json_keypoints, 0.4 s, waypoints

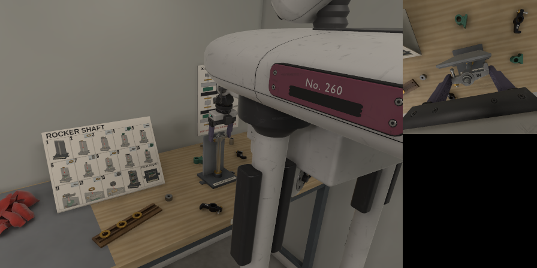R 764 -155 200, 13 1 -99, 10 -99 0, 82. Base. Camera -169 405 654, 83 -42 -38, -45 -89 1
{"arm": {"points": [748.6, -157.0, 319.2, 759.2, -104.6, 200.3, 769.5, -206.0, 200.2]}, "base": [0.0, 0.0, 0.000]}

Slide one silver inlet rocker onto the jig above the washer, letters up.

{"arm": {"points": [711.3, -162.2, 300.2, 757.0, -108.0, 191.6, 766.4, -206.1, 191.3]}, "base": [-0.1, 0.0, 0.000]}
